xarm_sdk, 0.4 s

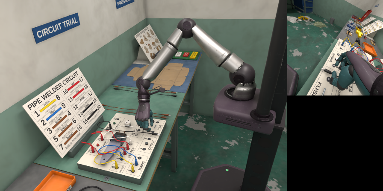R 414 288 859, -24 -5 -97, -21 98 1, 10, tips 18 29 106, 18 64 108, 7 44 74, -10 40 66, -21 39 60. Base. Camera -59 1083 1591, 46 -73 -50, -86 -50 -7
arm.set_servo_cartesian([413.6, 287.6, 859.2, 179.6, -14.2, -168.0])
arm.set_gripper_position(86)
arm.move_thumb(17.5, 29.4, 106.0)
arm.move_index(17.8, 64.5, 107.9)
arm.move_middle(6.6, 43.7, 74.4)
arm.move_ring(-9.8, 40.2, 66.2)
arm.move_little(-21.4, 39.1, 59.8)
base.move(0.0, 0.0, 0.0)

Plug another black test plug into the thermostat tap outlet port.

arm.set_servo_cartesian([397.8, 283.4, 827.5, 179.7, -20.0, -168.0])
arm.move_thumb(17.6, 29.3, 106.0)
arm.move_index(17.8, 63.9, 107.7)
arm.move_middle(6.6, 43.8, 74.6)
arm.move_ring(-9.8, 40.3, 66.8)
arm.move_little(-21.1, 39.8, 59.5)
base.move(0.0, -0.1, 0.0)
